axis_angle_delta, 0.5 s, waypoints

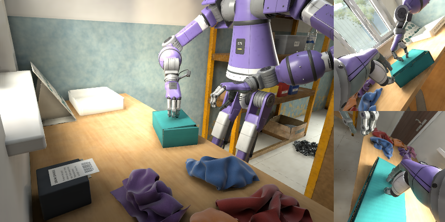R 420 4 839, 0 0 -100, 49 87 -1, 18, tips 15 30 124, 21 63 125, 4 63 125, -12 64 122. L 310 141 895, 41 -23 -88, -77 43 -47, 20, tips 15 -29 124, 21 -65 125, 4 -65 125, -12 -65 121. Base. Camera 932 722 1155, -51 -79 -33, -84 54 2

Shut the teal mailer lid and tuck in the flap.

right position: -0.2 0.0 -1.2; rotation: -0.55 0.78 0.31 0.1; gripper: 1.8; thumb: 0.0 0.0 0.0; index: 0.0 0.0 0.0; middle: 0.0 0.0 0.0; ring: 0.0 0.0 0.0
left position: 0.0 0.0 0.0; gripper: 2.1; thumb: 0.0 -0.1 0.0; index: 0.0 0.0 0.0; middle: 0.0 0.0 0.0
base: 0.0 0.0 0.0
